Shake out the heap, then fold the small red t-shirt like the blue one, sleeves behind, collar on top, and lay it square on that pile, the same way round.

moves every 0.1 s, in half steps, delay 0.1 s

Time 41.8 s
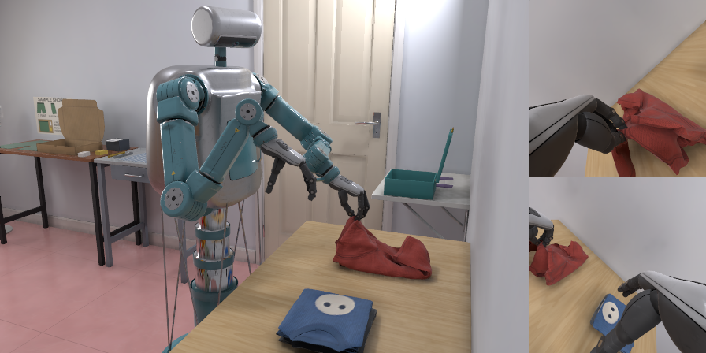C513 R516581529500600500592500460096t515488623i521606624m504606625e449587528 L569613585518598493408519535000t514453622i525447624m505444624e548570670

L507424498497504490500e520472503
L509424499495504490500e518474502
L509422499495504490500e518472502
L509422499497504490500e519470500
L507420498497504490500e518468498
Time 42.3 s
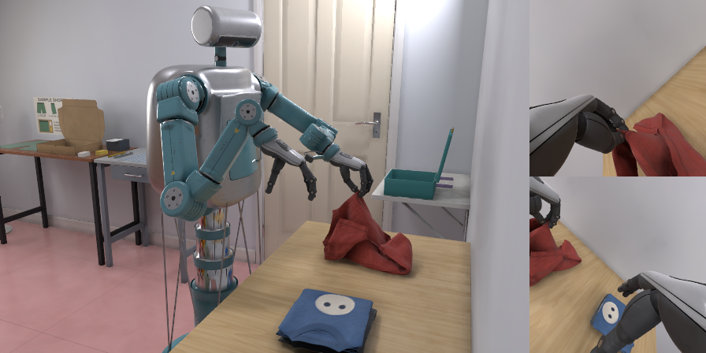C513 R516581529500600500592500460096t515488623i521606624m504606625e449587528 L572593584526596489412529538000t514453622i525447624m505444624e553562671

L507420498495504490500e517468500
L507420498495504490500e517468500
L504420499495504490500e516468497
L504420499495504490500e516468497
L502420501495504490500e514466496
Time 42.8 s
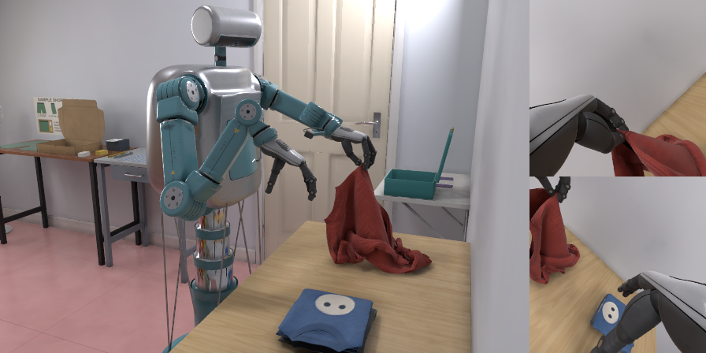C513 R516581529500600500592500460096t515488623i521606624m504606625e449587528 L574572584535592484416538539000t514453622i525447624m505444624e557554670

L500422500495504490500e514466496
L498422499493504489500
L500424500494504487500
L499426502494504487500
L497428501493504489500
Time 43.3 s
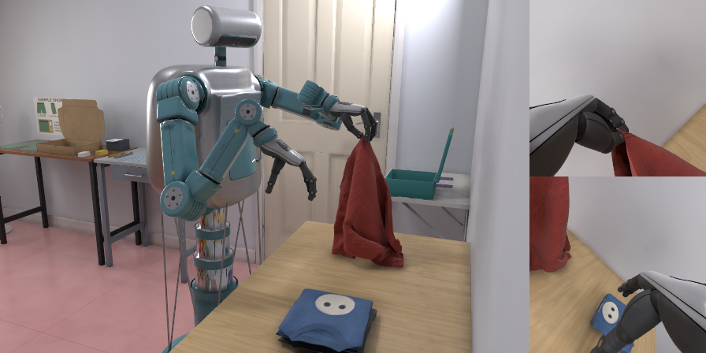C513 R516581529500600500592500460096t515488623i521606624m504606625e449587528 L574552584543587478422549540000t514453622i525447624m505444624e560545669

L497430501493504489500e510464497
L500432500495504490500
L500436500495504490500
L498438499495504490500
L497442501493504489500
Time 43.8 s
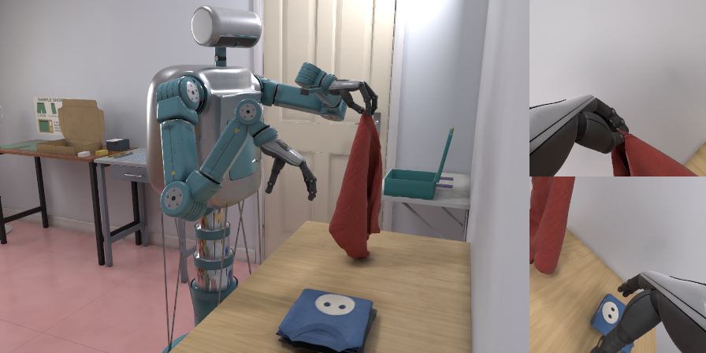C513 R517581529500600500592500460096t515488623i521606624m504606625e449587528 L574534584550582472429558540000t514453622i525447624m505444624e562537668

L499444502494502492500
L500450500494502492500
L500452500494502492500e504472501
L500458500496502492500
L499464502498502495500
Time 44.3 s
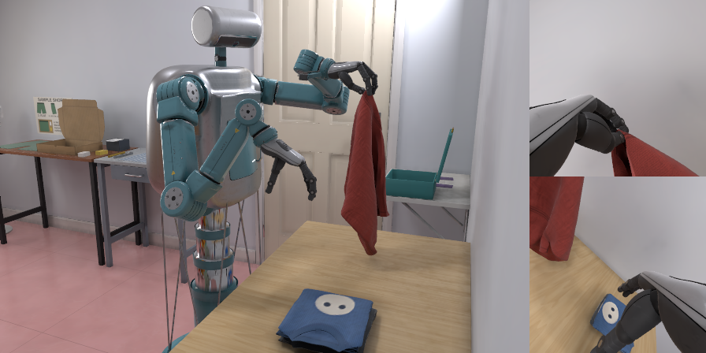C513 R517581529500600500592500460096t515488623i521606624m504606625e449587528 L574520584556576467435565539000t514453622i525447624m505444624e563530668

L500478500
L500490500499500497500
hold
hold
hold
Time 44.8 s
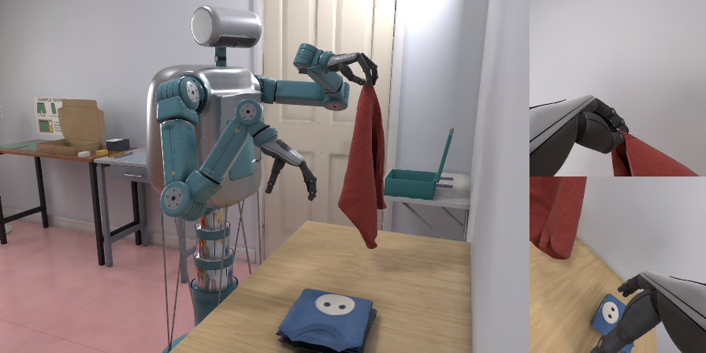C513 R516581529500600500592500460096t515488623i521606624m504606625e449587528 L574516584557574466436567539000t514453622i525447624m505444624e563529667

hold
hold
hold
hold
hold
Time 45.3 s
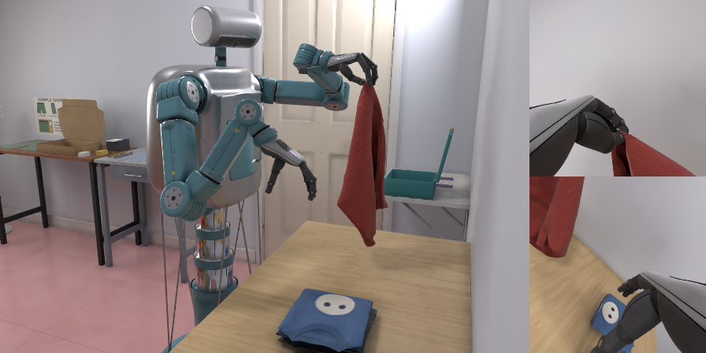C513 R516581529500600500592500460096t515488623i521606624m504606625e449587528 L574516584557574466436567539000t514453622i525447624m505444624e563529667

hold
hold
hold
hold
hold
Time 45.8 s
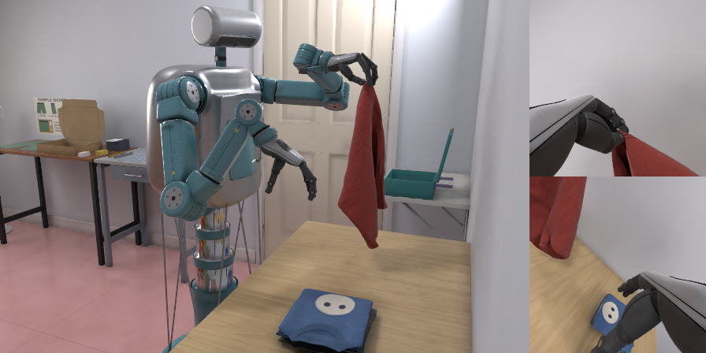C513 R516581529500600500592500460096t515488623i521606624m504606625e449587528 L574516584557574466436567539000t514453622i525447624m505444624e563529667

hold
hold
hold
hold
hold
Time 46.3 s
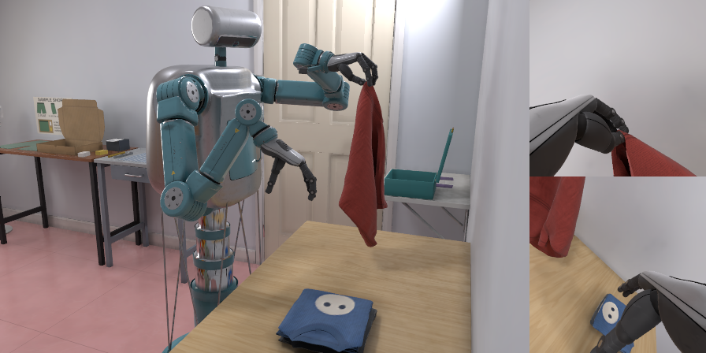C513 R516581529500600500592500460096t515488623i521606624m504606625e449587528 L574516584557574466436567539000t514453622i525447624m505444624e563529667

hold
hold
hold
hold
hold
